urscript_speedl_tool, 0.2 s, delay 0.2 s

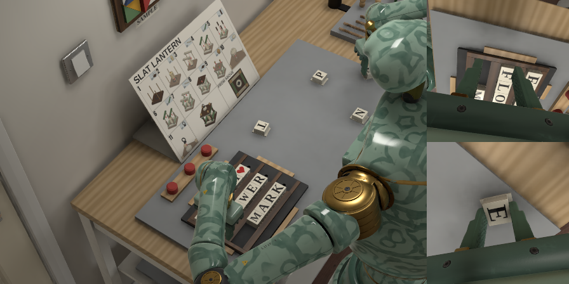R 419 1415 1473, 0 100 1, 96 0 29, 33. L -54 1336 847, 0 100 1, -81 0 59, 44. Base. Camera 1457, -4 76 64, 100 5 0

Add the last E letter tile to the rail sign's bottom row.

speedl(in_tool([-0.068, -0.092, -0.057, -0.01, -0.03, -0.52]), a=5) # right
rq_move(202) # right
speedl(in_tool([0.000, 0.000, 0.000, 0.00, 0.00, 0.00]), a=5) # left
rq_move(154) # left
set_base([0.000, 0.000, 0.00])
